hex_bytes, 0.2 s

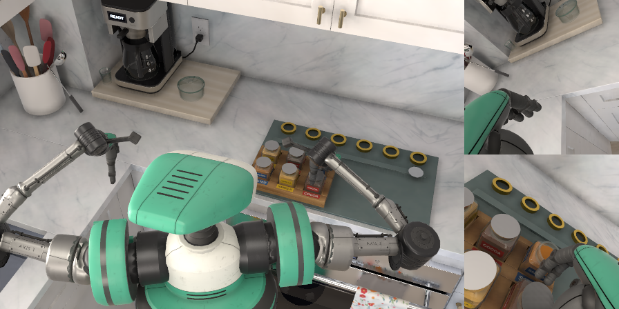R 237 1166 1096, -7 100 1, 41 2 91, 53, tips 15 12 124, 24 81 125, 7 80 125, -10 40 66, -21 39 60. L -349 1037 1019, 0 100 0, 11 0 -99, 96, tips 15 12 123, 21 -106 124, 4 -106 125, -13 -107 122, -28 -104 102. Base. Camera 1258, -1 70 71, 100 2 0

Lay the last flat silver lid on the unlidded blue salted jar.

7B78446AF800800800730800800800800800800800800800800800800800800800800800800800800800000800800800800800800800800800800800800800800800800800800
